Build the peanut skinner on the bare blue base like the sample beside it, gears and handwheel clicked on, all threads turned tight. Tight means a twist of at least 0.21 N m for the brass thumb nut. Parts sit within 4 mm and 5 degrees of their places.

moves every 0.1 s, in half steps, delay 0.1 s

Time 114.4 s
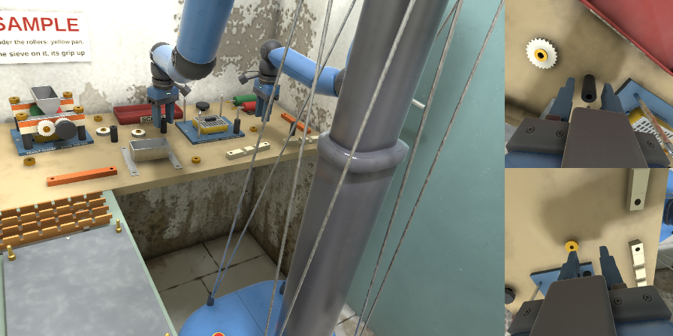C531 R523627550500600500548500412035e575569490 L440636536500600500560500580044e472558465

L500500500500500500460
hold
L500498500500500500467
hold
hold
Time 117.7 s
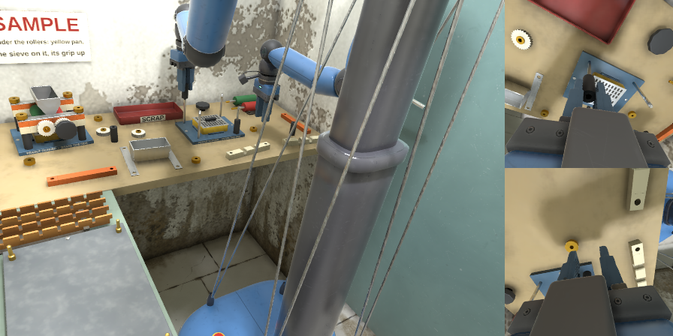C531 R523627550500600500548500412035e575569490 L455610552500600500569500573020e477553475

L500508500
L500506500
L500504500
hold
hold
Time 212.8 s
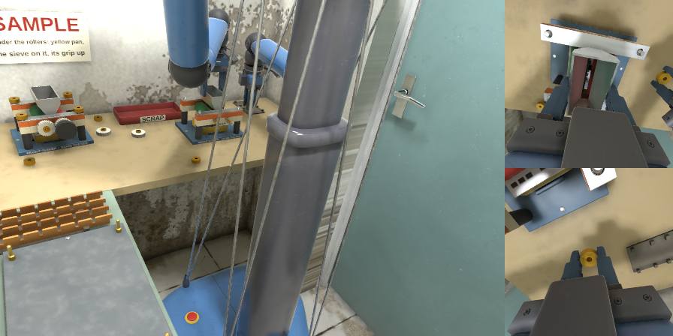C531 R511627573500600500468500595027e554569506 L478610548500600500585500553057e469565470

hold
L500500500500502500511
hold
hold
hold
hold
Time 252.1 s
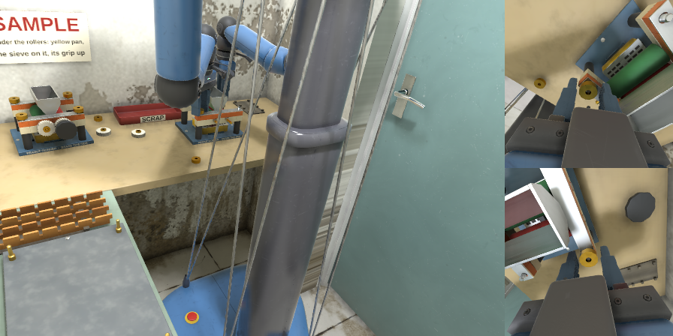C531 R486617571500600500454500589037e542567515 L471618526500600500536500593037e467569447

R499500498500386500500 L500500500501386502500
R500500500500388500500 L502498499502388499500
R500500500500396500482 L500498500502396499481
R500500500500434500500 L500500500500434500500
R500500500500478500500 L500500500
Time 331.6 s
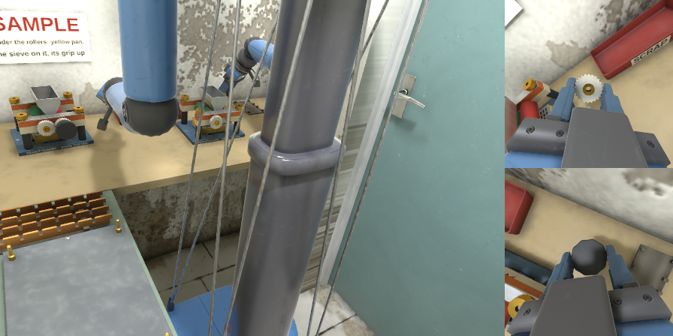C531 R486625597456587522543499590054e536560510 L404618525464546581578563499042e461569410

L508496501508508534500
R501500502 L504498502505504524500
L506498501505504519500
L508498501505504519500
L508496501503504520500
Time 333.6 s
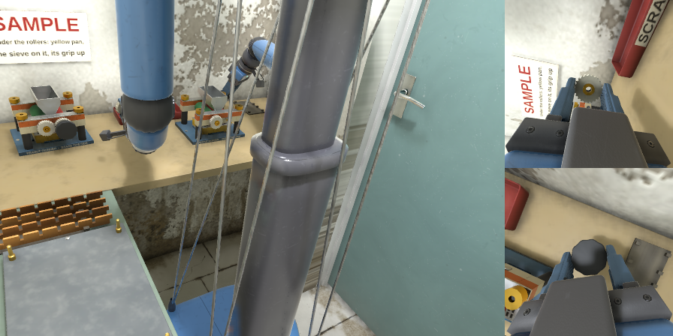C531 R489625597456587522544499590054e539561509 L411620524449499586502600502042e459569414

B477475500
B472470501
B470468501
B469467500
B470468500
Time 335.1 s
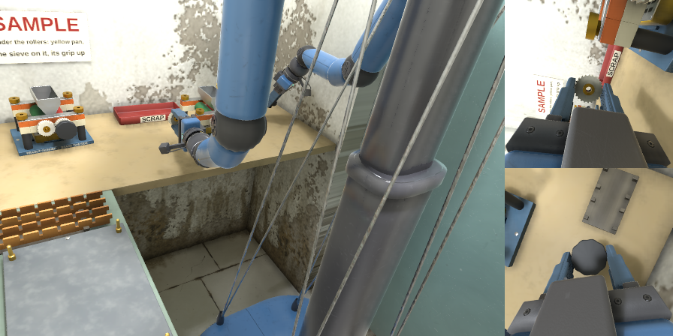C531 R531625588456587522543499590054e581561500 L453620515448499586502600502042e502569405

hold
L527500489500504500500
L550504480500510500500
L571508474498516501500
L586508474498522501500
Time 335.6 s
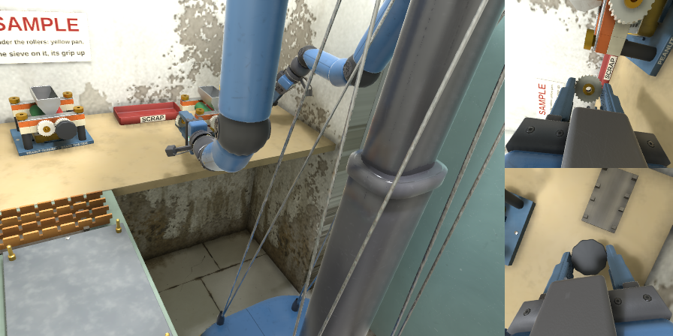C531 R532625588456587522543499590054e582561500 L462620512453499588502600501042e503569401

L593508479500524503500
L590508489500522503500
L582508505500522500500
L575508516500522500500
L567506529500518500500
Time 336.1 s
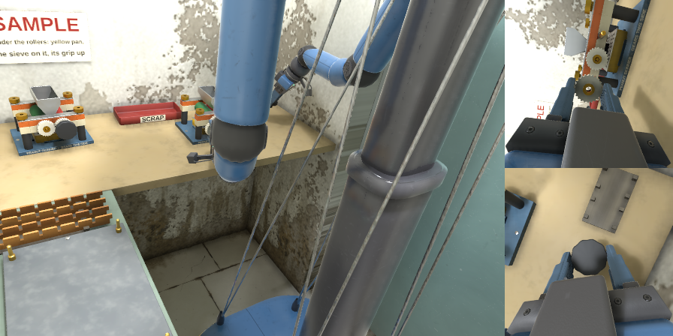C531 R532625588456587522543499590054e582561500 L485622509472500596501600501042e501568394

L562506541500516500500
L559506551498514501500
L553506555498512501500
L528504549
L502502536
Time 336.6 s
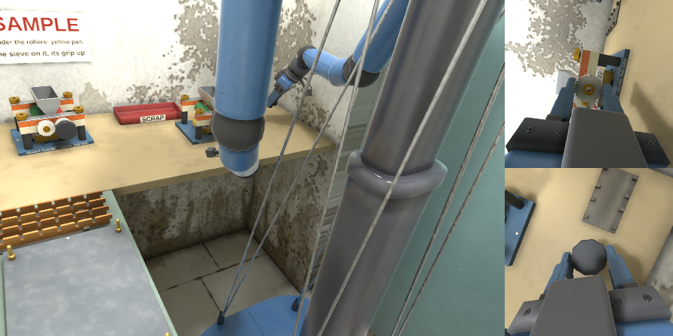C531 R532625588456587522543499590054e582561500 L501624522484500599500600500042e501569405

L495500519
L496500505500498500500
hold
hold
hold
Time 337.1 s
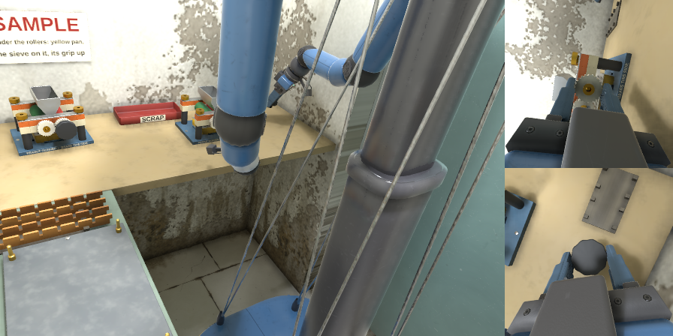C531 R532625588456587522543499590054e582561500 L500624525483500599500600500042e502569410

L497500502
L492500503
L492500506
L493500508
L493498508
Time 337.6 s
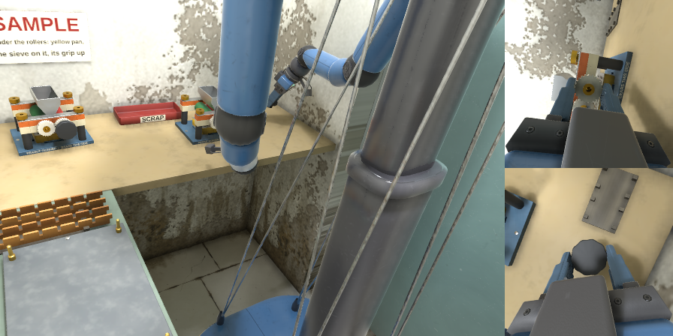C531 R532625588456587522543499590054e582561500 L499625527484500599500600500042e502569411

L495498506
L496498508
L494498509
L494498509
L494498509
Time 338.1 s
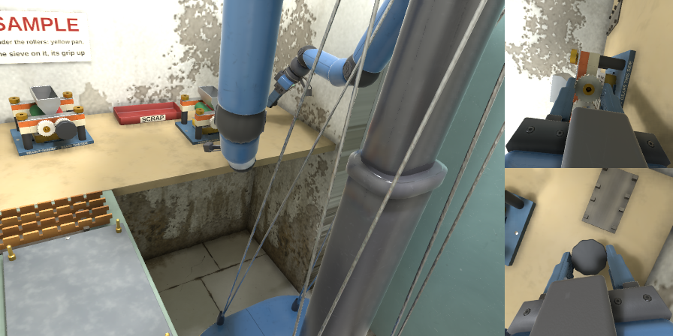C531 R532625588456587522543499590054e582561500 L497625529484500599500600500042e502569413

L494500509
L494500509
L496498508
L496498508
L494498509
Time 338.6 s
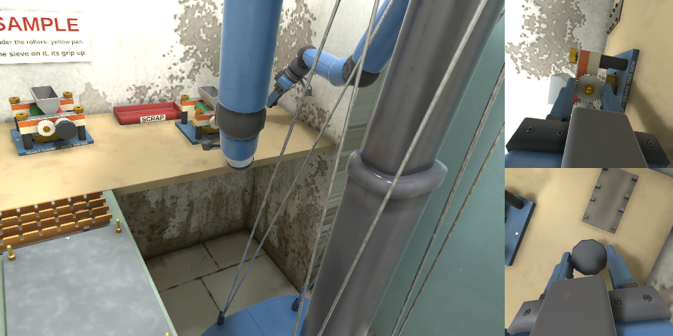C531 R532625588456587522543499590054e582561500 L496625531483500599500600500042e502569416

L494498509
L496498508
L496500508
L496500505
L498498501
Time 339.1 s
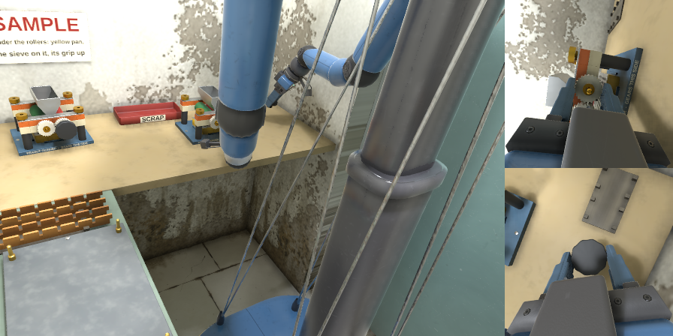C531 R532625588456587522543499590054e582561500 L495625533484500599500600500042e502569418

hold
hold
L496498508
L493498513
L489498519
L487498523
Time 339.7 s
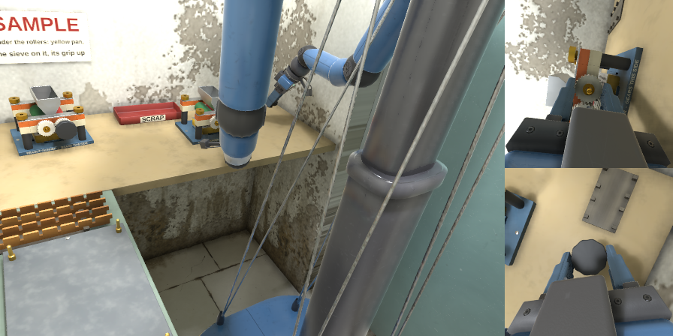C531 R532625588456587522543499590054e582561500 L494625533484500599500600500042e502569419

L487498523
hold
hold
L485498529
L481498535
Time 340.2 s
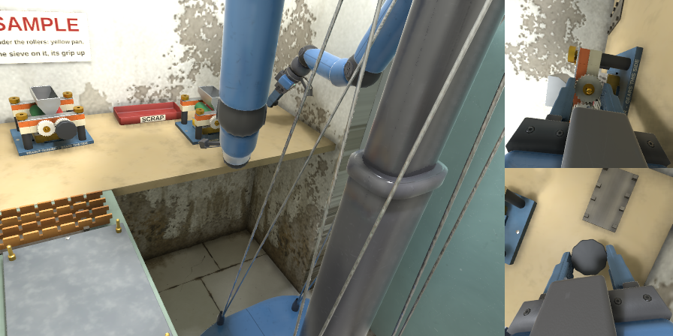C531 R532625587456587523543499590054e582561500 L494625533485500599500600500042e502569419

hold
L483498531
hold
hold
L490498520
L496498511
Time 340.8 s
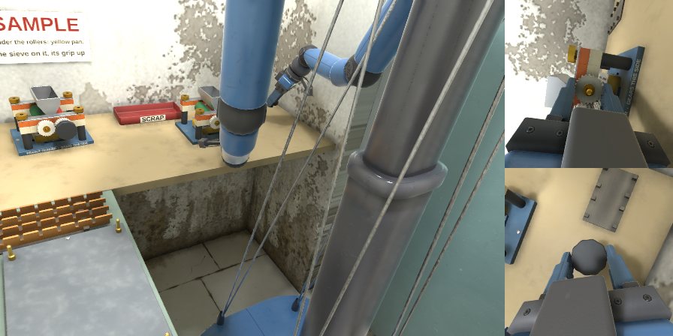C531 R532624587456587523543499590054e582561500 L494625534485500599500600500042e501568421

L501498502
L504498495
L504498495
L504498495
hold
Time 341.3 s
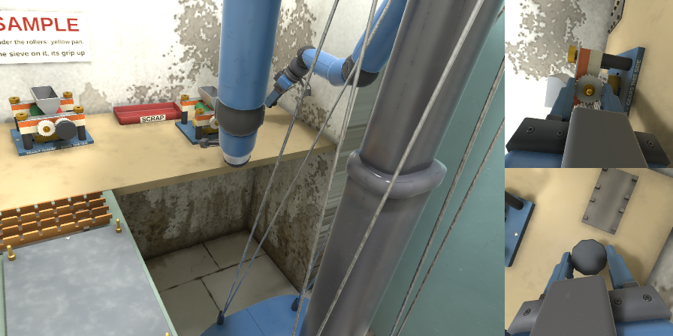C531 R531625588456587522543499590054e581561500 L494625534484500599500600500042e502569419

hold
hold
hold
L502498496500502500510
hold
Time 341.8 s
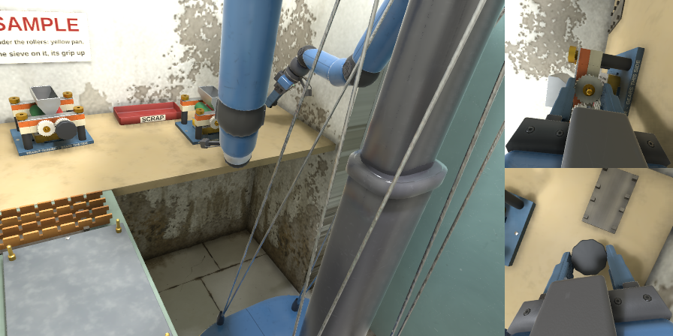C531 R532625588456587522543499590054e582561500 L494625534483500599500600500042e502569419

L502498496500500500500
hold
hold
hold
hold
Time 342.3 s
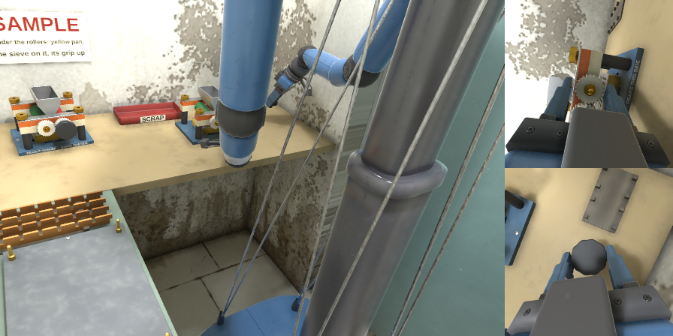C531 R532625588456587522543499590054e582561500 L495624533484500599500600500052e502569418

hold
hold
L500500500
hold
L498498501
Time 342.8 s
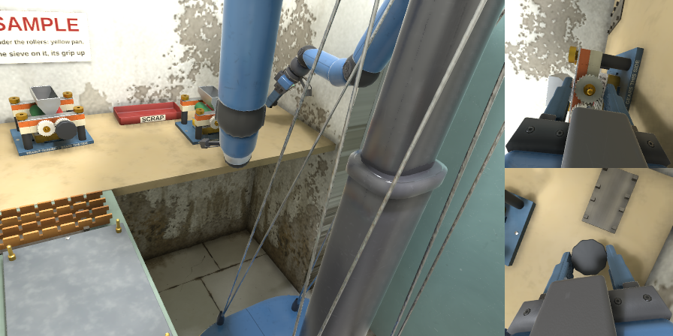C531 R532625588456587522543499590054e582561500 L494625534484500599500600500052e502569418

hold
L500500500
hold
R498500494 L502498496
R491500469 L513496480500502500500
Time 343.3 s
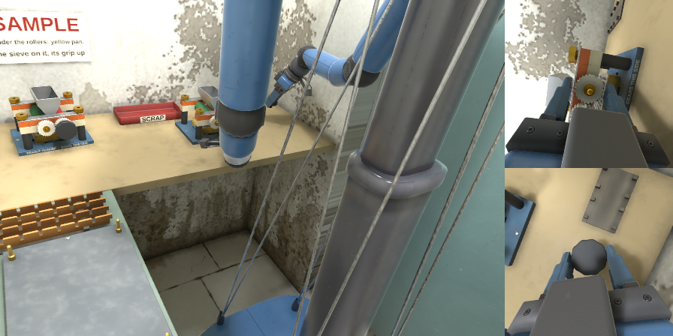C531 R532625588456587522543499590054e582561500 L494624534484500599500600500052e502569418

R482502441 L522494463500504500500
R473506415 L521486459502506499500
R468506399 L513474465503506498500
R466508393 L505462474502504496500
R467508394 L497452482502502496500
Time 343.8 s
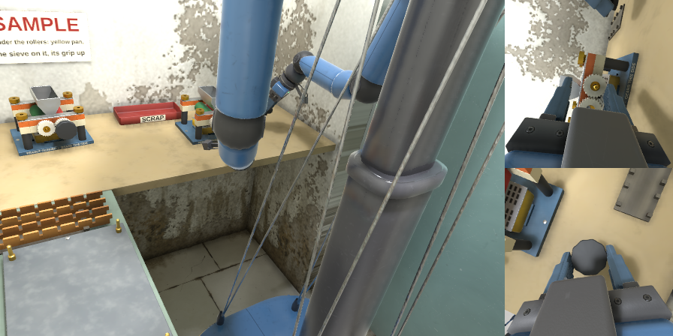C531 R525627567456587523543498590054e584566484 L498620525488500599501600501052e501569407

R467508397 L486442495
R467508402501498502500 L478434504503500498500
R472506418511490501500 L470422510505498496500
R477502437527478502500 L465416514505496496500
R481500452546466505500 L470430513503496498500
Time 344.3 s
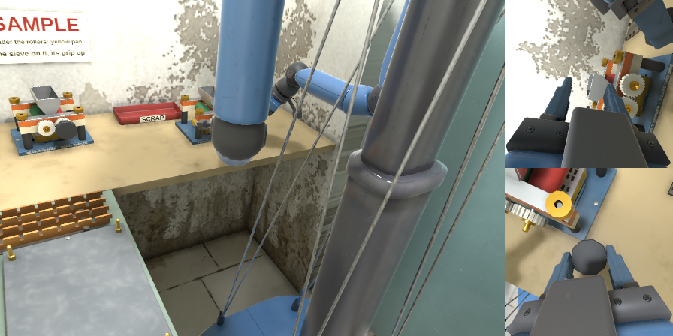C531 R517628541455585526538492592054e592569465 L493602525487497599505600503052e501569395

R480498460560458507500 L477448513
R480496465569458508500 L488472507
R483494468573460507500 L496492501500498500500
R483492468575462506500
R480490467575462506500
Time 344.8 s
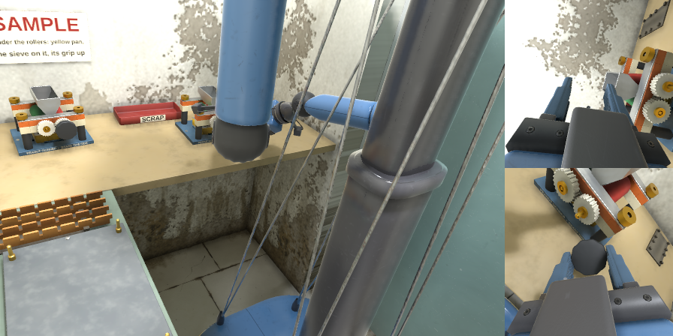C531 R512628531436558551506438578054e606568452 L489592527486497599505600504052e502568394

R479490466573466507500 L500500500
R478490464574470508500
R470490465571472511500
R467490473564478511500
R466490496547488509500
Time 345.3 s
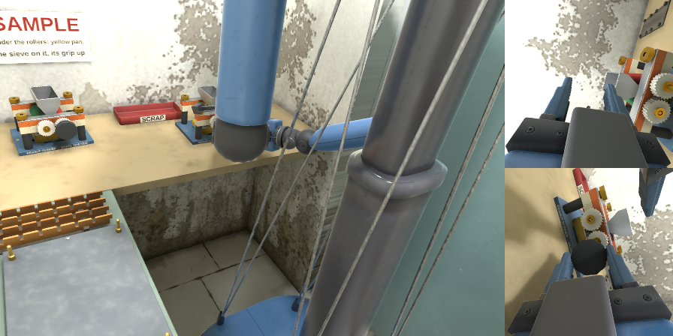C531 R505626521417514554497402520054e607568454 L489592527485497599505600504052e502568394

R472492516530496507500
R484494515515498503500
hold
hold
hold
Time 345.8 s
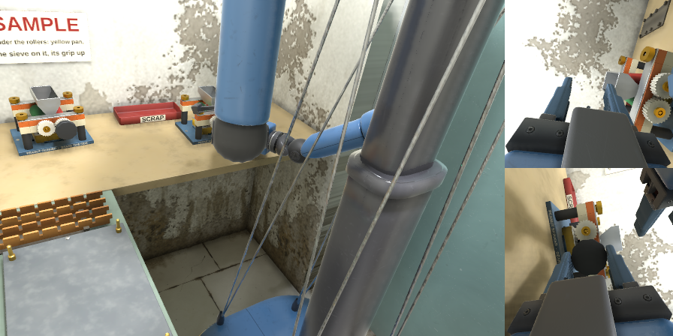C531 R500624523415500552500400500054e598569460 L489593527485497599505600504052e502568394

R501500502
R496500505
R490502507
R492502509
R494500509500502500500
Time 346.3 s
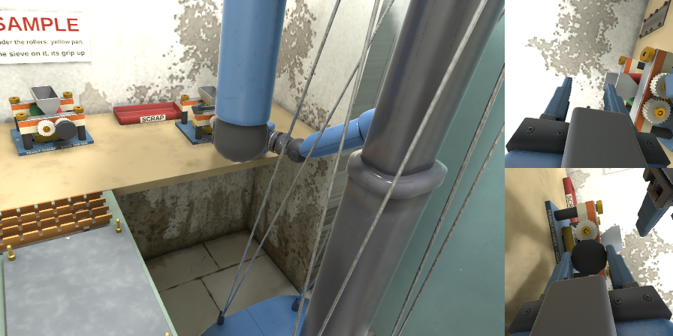C531 R499625524415500552500400500054e597569461 L489593527485497599505600504052e502568394

R496498508
R496498508
R494500509
R493500510
R493500510
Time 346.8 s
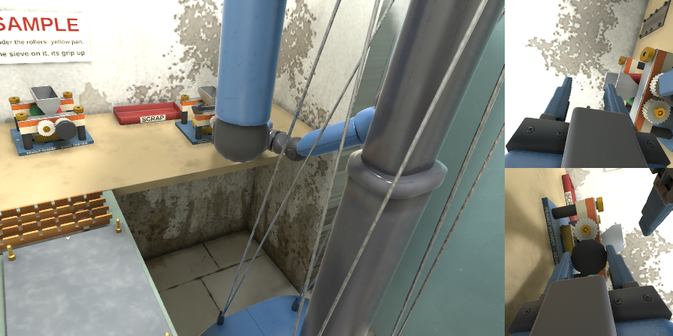C531 R498625526415500553500400500054e595569462 L489592527485497599505600504052e502568394

R494498509
R496498505
hold
hold
hold
R494498509
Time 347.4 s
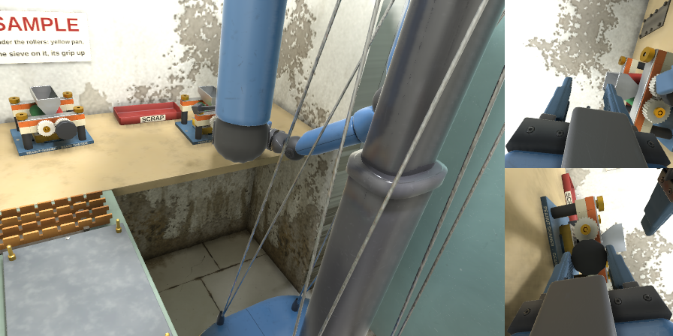C531 R497625527415500552500400500054e594569463 L489592527485497599505600504052e502568393

R491498514
R487498520
R485498524
R485498524
hold
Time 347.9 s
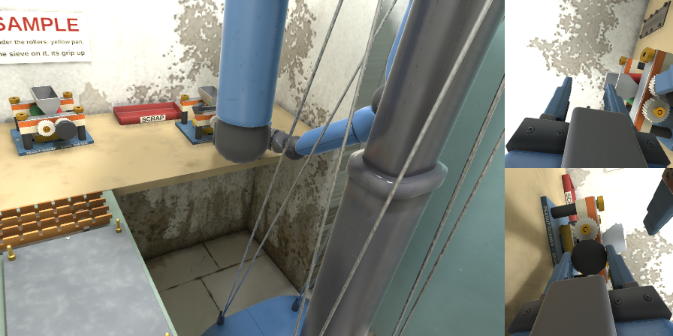C531 R497625528414500552500400500054e593569464 L489592526485496599505600504052e502568393

hold
R491498514
R496498508
R498498501
R502498496
R504498495
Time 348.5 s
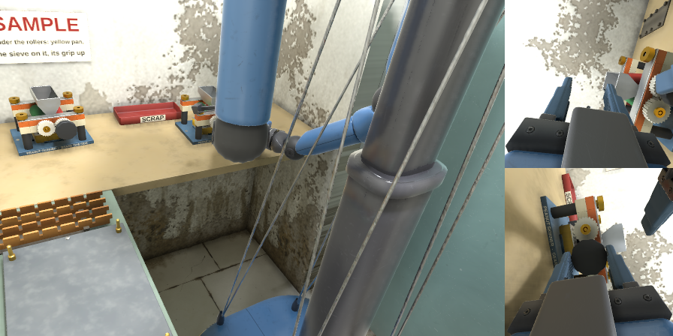C531 R497625528415500552500400500054e594569463 L489593527485497599505600504052e502568394

hold
hold
hold
R502498499500500500511
hold
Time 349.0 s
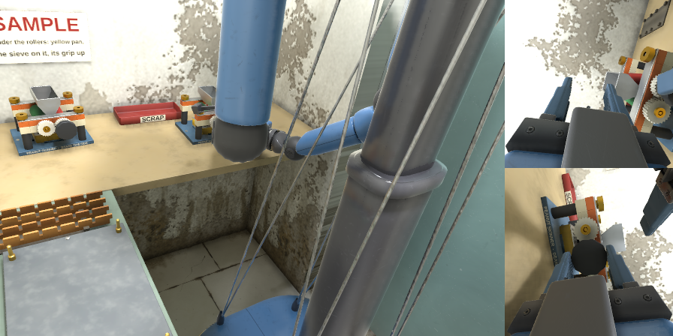C531 R497625527415500553500400500054e594569463 L489592527485497599505600504052e502568394

hold
hold
hold
hold
hold
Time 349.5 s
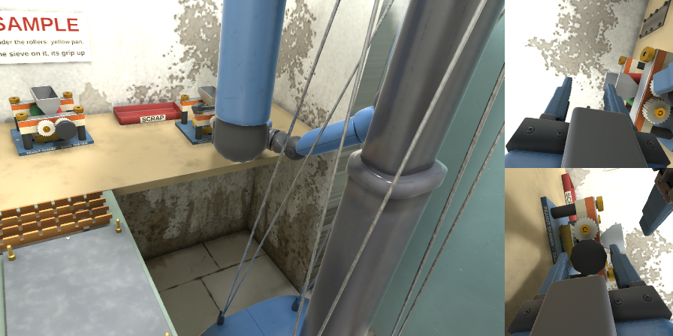C531 R498625527415500553500400500065e595569462 L489592527485497599505600504052e502568394

hold
hold
hold
R497500500
R496500501
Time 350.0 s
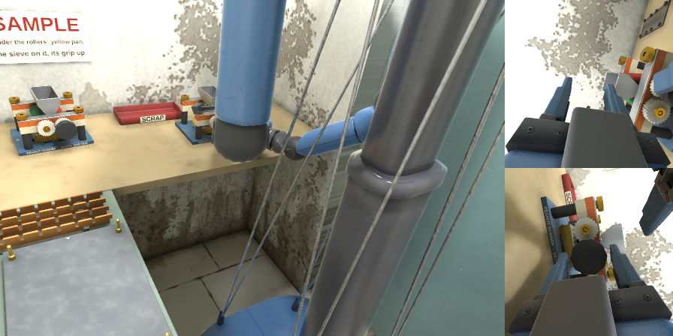C531 R498625527415500553500400500065e595569462 L489593527485497599505600504052e502568394

R498500501
hold
hold
L500478500
L500456500500500500540
L500444500500500500540
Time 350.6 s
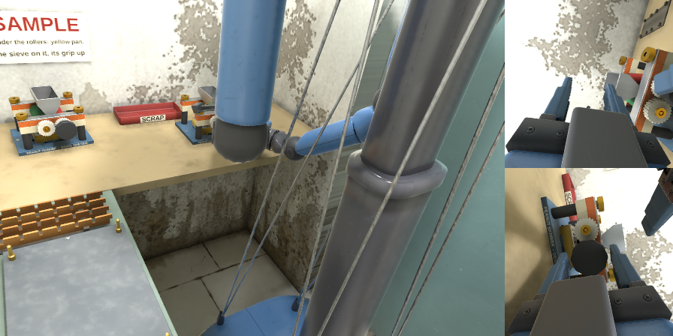C531 R497625527415500553500400500065e594569463 L489591527485497599506600504052e502568393

L500440500500500500540
L500448500500500500540
L500462500500500500538
L503472500
L503484500
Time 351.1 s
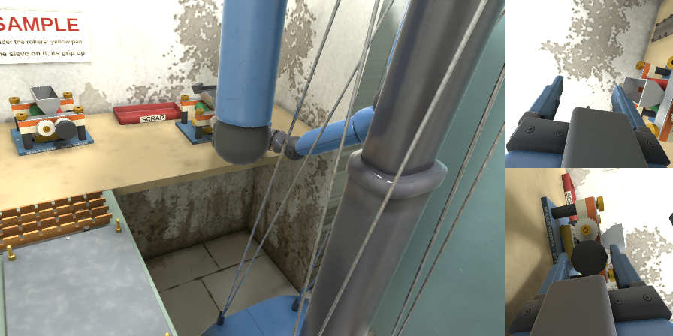C531 R497625527415500553500400500065e594569463 L488577527486497599506600504085e503568390

hold
hold
hold
hold
hold
R523500485
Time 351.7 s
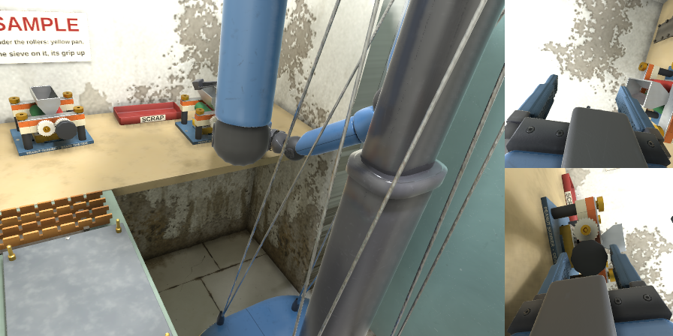C531 R497625527415500553500400500065e594569463 L489575527486496599506600504094e503568390

R547500469500500500530
R562500460
R567498459
R560500464
R548500471
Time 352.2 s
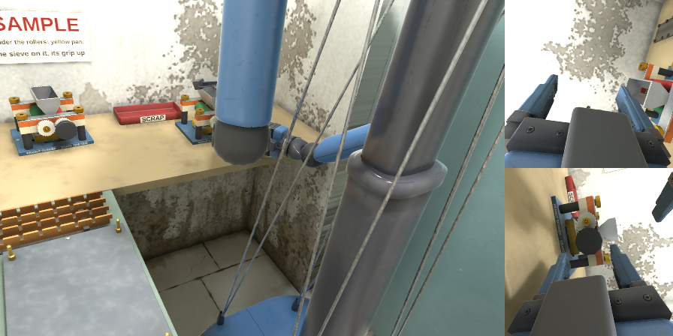C531 R512625518415500553500400500073e605568454 L489575527486497599506600504094e502568390

R525500483
hold
hold
R500500500
hold
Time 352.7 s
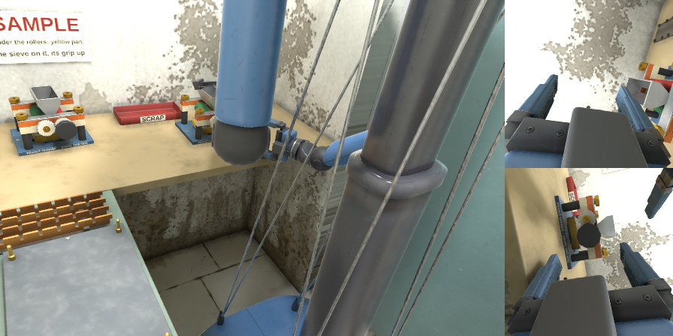C531 R516625515415500553500400500094e610567450 L489575527486497599506600504094e503568390

hold
hold
hold
hold
hold
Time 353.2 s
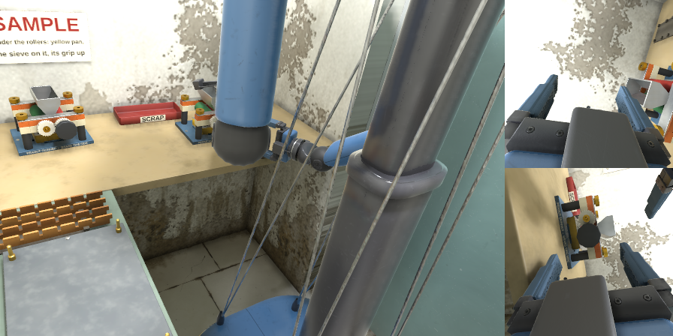C531 R516625515415500553500400500094e610567450 L489575527486497599506600504094e503568390

hold
hold
hold
hold
hold
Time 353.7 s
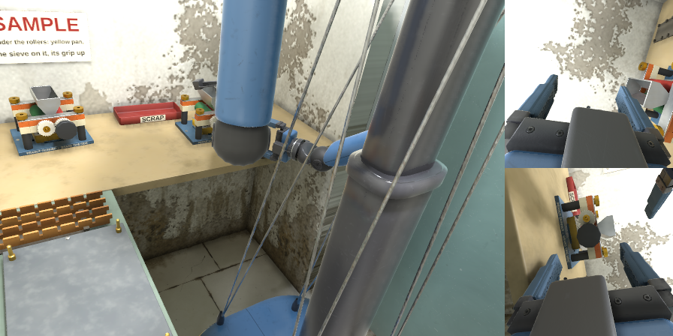C531 R516625515415500553500400500094e610567450 L489575527486497599506600504094e503568390

done
